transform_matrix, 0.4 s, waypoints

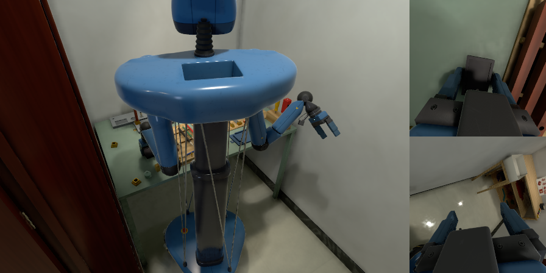R -3 -636 1091, -61 -47 -64, -71 -3 70, 94. L 332 323 824, 23 11 -97, 42 -91 0, 66. Base. Camera -889 134 1851, 78 -11 -61, -15 -99 -1
right matrix: 0.346 -0.714 -0.609 -0.003 -0.884 -0.030 -0.466 -0.636 0.315 0.700 -0.641 1.091; gripper: 0.094
left matrix: 0.875 0.424 0.233 0.332 0.409 -0.906 0.110 0.323 0.258 -0.001 -0.966 0.824; gripper: 0.066
base: 0.000 0.000 0.000

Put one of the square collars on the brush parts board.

right matrix: 0.346 -0.713 -0.609 -0.003 -0.884 -0.030 -0.466 -0.636 0.315 0.700 -0.641 1.091
left matrix: 0.876 0.423 0.230 0.332 0.409 -0.906 0.110 0.323 0.255 -0.002 -0.967 0.826; gripper: 0.079
